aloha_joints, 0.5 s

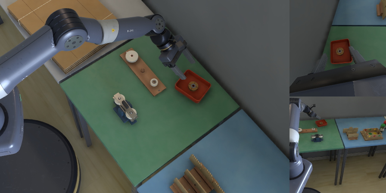R joints -18 75 38 -52 52 -93, 792 89 115, 54 -48 -69, -65 -76 1, 70. Torso joints 537. Base. Camera 435 -523 1292, 14 41 -90, 98 -21 5
[-0.308, 1.314, 0.672, -0.910, 0.899, -1.627, 0.63, 0.537, 0.000, 0.000, 0.000]

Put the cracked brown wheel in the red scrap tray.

[-0.310, 1.311, 0.673, -0.907, 0.904, -1.628, 0.63, 0.537, 0.000, 0.000, 0.000]
